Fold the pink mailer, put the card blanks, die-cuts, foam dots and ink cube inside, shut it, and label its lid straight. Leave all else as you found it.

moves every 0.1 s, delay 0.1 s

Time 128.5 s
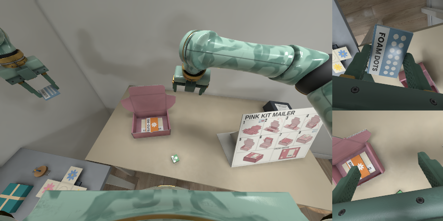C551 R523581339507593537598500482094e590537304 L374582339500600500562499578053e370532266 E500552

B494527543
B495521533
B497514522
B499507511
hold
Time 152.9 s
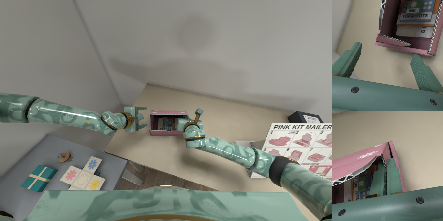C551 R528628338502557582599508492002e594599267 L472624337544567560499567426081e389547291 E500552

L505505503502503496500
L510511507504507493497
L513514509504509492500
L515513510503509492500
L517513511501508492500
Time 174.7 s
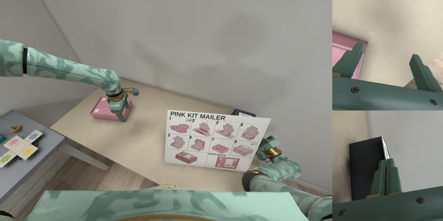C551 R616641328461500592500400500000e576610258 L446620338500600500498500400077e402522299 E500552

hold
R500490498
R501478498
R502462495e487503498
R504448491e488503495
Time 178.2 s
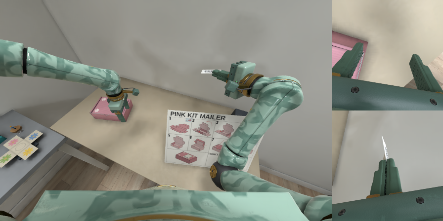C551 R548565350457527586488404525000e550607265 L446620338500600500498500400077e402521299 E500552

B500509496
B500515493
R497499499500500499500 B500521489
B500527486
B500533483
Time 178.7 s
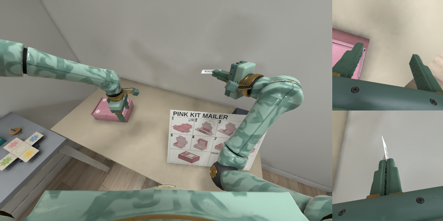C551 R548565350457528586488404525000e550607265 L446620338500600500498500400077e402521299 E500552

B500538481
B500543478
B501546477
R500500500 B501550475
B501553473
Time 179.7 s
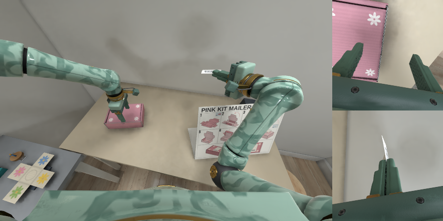C551 R548565350457528586487404525000e547607265 L446620338500600500498500400077e400521300 E500552

B501556471
B501554472
B501552474
B501548476
B500544478
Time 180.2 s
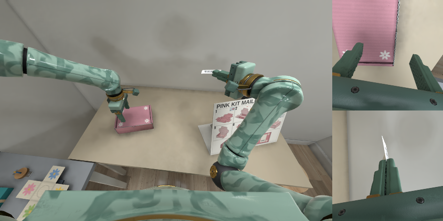C551 R548565350457528586487404525000e548607265 L446620338500600500498500400077e400521300 E500552

B500539480
B500534483
B500529486
B500523488
B500517491
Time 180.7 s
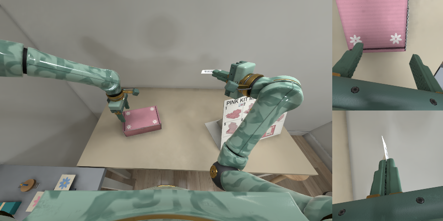C551 R548565350457528586487404525000e550607265 L446620338500600500498500400077e402521299 E500552

B500511495
hold
hold
hold
hold
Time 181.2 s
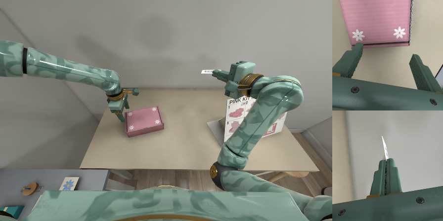C551 R548565350457528586487404525000e550607265 L446620338500600500498500400077e402521299 E500552

hold
R480512497501498501500e501509480 L500500503500498500490
R460525495503497503500e503516460 L501501507500496500481e500507502
R452531494504496504500e506517454 L501501508500496500500e499510502
R450532493504495504500e512513458 L500501508500496500491e500509502
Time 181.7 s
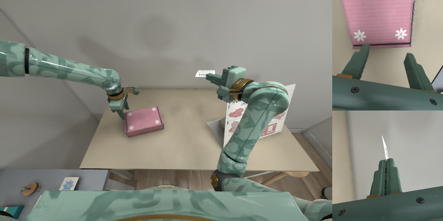C551 R540570349454525585489403523000e550611258 L446620339500600500501500400058e402523299 E500552

R450532493503495504500e513509463 L501501508500495500500e501507502
R451532493503496503500e504505468 L501501508501495500490e501507502
R451532493504496503500e503504474 L501502508501495500500e501508502
R451532492504495504500e501503480 L500502508500496500491e501508502
R451533493503495504500e504502487 L501501508500496500500e502508502
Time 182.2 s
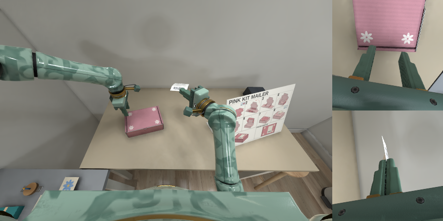C551 R514587346447517583493401516000e553615240 L446621344500600500510500400039e402527300 E500552

R451532493503495504500 L501501508500495500491e502508502
R451532492504495503500 L501501509500495500500e502509502
R452533492504494503500 L501502508500496500491e503507502
R454537492503489503500 L500501508501496500500e503504502
R458539491502485503500 L501501508501495500495e504502502
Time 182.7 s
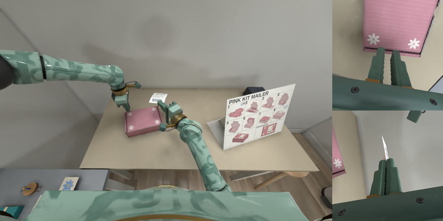C551 R488604342438508578498400509000e553615236 L447622348500600499518499402012e404531302 E500552

R470537491501483502500 L502501507500496500500e504503502
R479533492500483501500 L501500506500497500500
R485532494499483499500 L500501504500498500495
R490529495499484499500 L500501504500498500500
R495526497500487499500 L500501503500498500500
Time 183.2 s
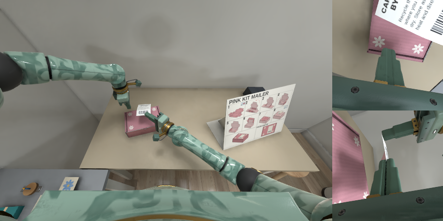C551 R471622338418504557500400506000e573608264 L447623352500600500524500403000e406533303 E500552

R499516499500492499500
R500506499500496499500
hold
hold
L500499500
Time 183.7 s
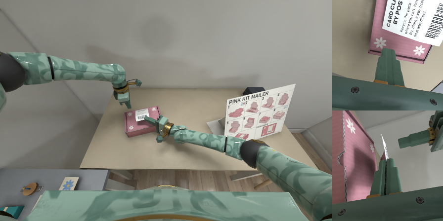C551 R470629337412504547499400506000e577597280 L447623353500600500526500403000e406533303 E500552

hold
hold
R499499500 L499499499
hold
hold
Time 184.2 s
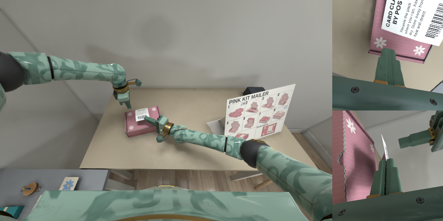C551 R470629337412504546498400506000e577597280 L447623353500600500526500403000e406533303 E500552

hold
R500505499 L516503504
R500511499 L530507508
R500514500 L535511509
R500513500 L529513507
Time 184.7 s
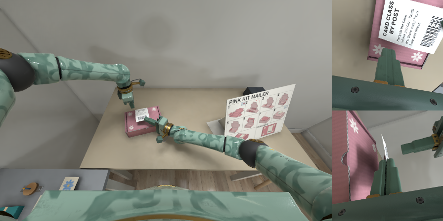C551 R469632337412505546498400506000e576597280 L453625354500600500526500403000e412535305 E500552

R499512499 L517514504
R500510499 L506514501
R500506499 L501509500
hold
hold
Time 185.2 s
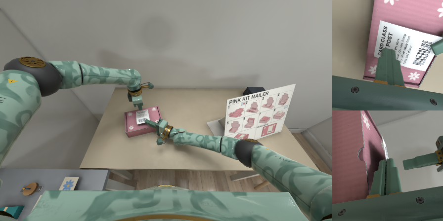C551 R469637337412504546498400506000e572597281 L461631357500600500526500403000e420541308 E500552

hold
R500500500 L500509499
L501518498
R501500500 L501521498e507511501
L501520498
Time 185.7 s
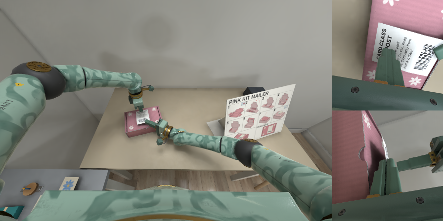C551 R469637337412505546498400507000e572597281 L461636356500600500526500403000e421544308 E500552

L501517498
R500499500500500500510 L500514499
R499499500500500500509 L500508500
R501498499
R506498497
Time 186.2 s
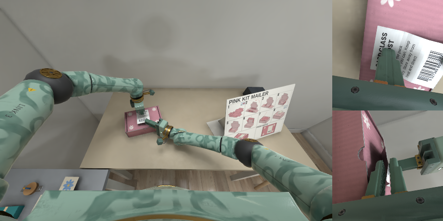C551 R469637337412504546498400506008e572597281 L461642356500600500526500403000e423548309 E500552

R513498494500500500504
R523498488
R531496485500500500519
R536493491e536491493
R537491499500500500508e533485500 L500503499
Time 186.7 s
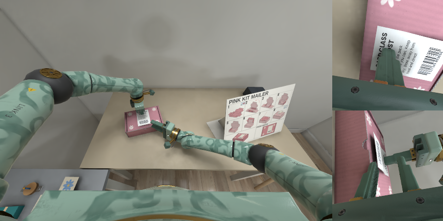C551 R481636332412505547498400507032e583598277 L461642356500600500526500403000e423548308 E500552

R529491504 L500498497
R520493503 L501494493
R511495501 L504494483
L506498475e487496497
L506505479e491504497
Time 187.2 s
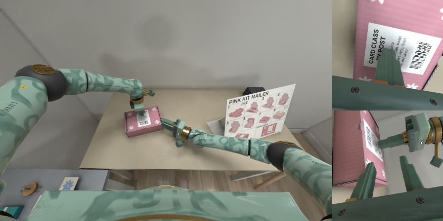C551 R492632332412505547498400507040e595592276 L463641351500600500526500403000e421546308 E500552

L503508489
L502501493
L502493492
L503493487
L504498482
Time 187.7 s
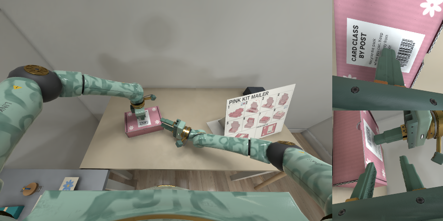C551 R492632332412505547498400507040e595592276 L464641345500600500526500403000e418545307 E500552

L504506485
L502510491
L501508496
hold
hold
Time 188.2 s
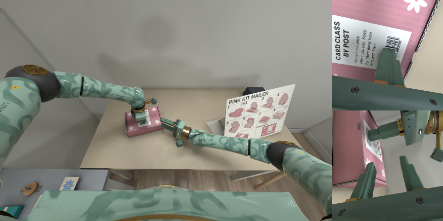C551 R492632333412505547498400507040e595592277 L466643340500600501526501403000e417545307 E500552

R510493498500500500512 L493483499499500500513
R520485495500500500525 L483464498499500500540
R525481493 L472455499500500500540
R524482493500500501510 L464459498500500500538e467469485
R523483494 L460464499
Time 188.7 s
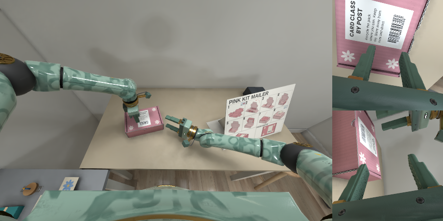C551 R501626331412505547498400507075e602588274 L457629339500600501526501403054e408537304 E500552

R521484495500500500505 L462468500499500500512
R517487496 L471474499
R512491497 L480481499
R506495499 L489490500
L496497500500500500500
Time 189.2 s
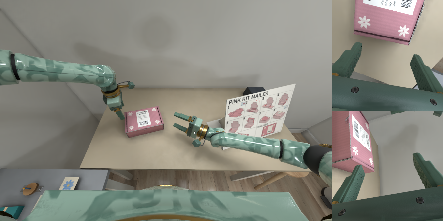C551 R510620329412505547498400507080e612582270 L442616339500600500526500403080e395527296 E500552

hold
hold
hold
R500500499
hold
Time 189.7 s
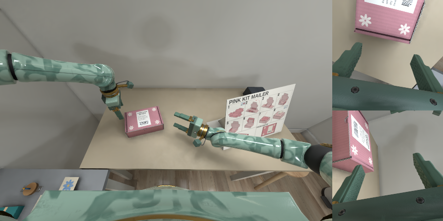C551 R510620329412505547498400507080e613582270 L441615339500600500526500403080e394527295 E500552

hold
hold
hold
hold
hold
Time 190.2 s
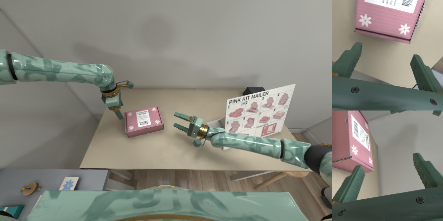C551 R510620329412505547498400507080e613582270 L441615339500600500526500403080e394527295 E500552

done
